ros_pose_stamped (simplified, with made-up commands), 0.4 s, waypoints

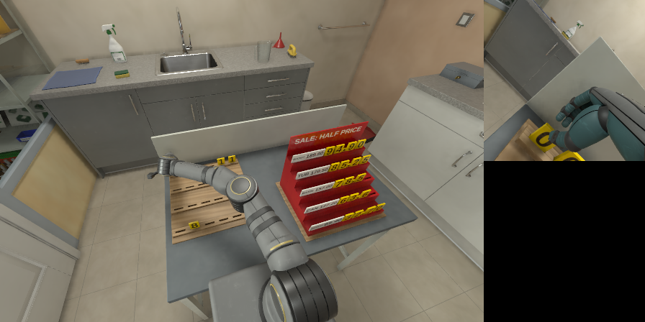R 692 271 74, 26 1 -97, 97 1 26, 16, tips 13 25 104, 18 53 105, 3 54 105. Base. Head -17 46. Camera 18 136 733, 67 -20 -72, -28 -96 0
pose: {position: {x: 0.6916, y: 0.2710, z: 0.0738}, orientation: {x: 0.699, y: 0.703, z: 0.094, w: 0.091}}
gripper: {position: 0.0162}
thumb: {thumb_x: 0.0129, thumb_y: 0.0249, thumb_z: 0.1043}
index: {index_x: 0.0176, index_y: 0.0534, index_z: 0.1051}
middle: {middle_x: 0.0035, middle_y: 0.0539, middle_z: 0.1053}
base: {forward: 0.0000, left: 0.0000, turn_left: 0.000}
head: {pan: -0.288, tilt: 0.799}

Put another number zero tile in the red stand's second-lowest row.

pose: {position: {x: 0.6910, y: 0.2687, z: 0.0740}, orientation: {x: 0.699, y: 0.703, z: 0.094, w: 0.091}}
thumb: {thumb_x: 0.0129, thumb_y: 0.0245, thumb_z: 0.1043}
index: {index_x: 0.0176, index_y: 0.0540, index_z: 0.1051}
base: {forward: 0.0000, left: -0.0001, turn_left: 0.000}
head: {pan: -0.290, tilt: 0.799}
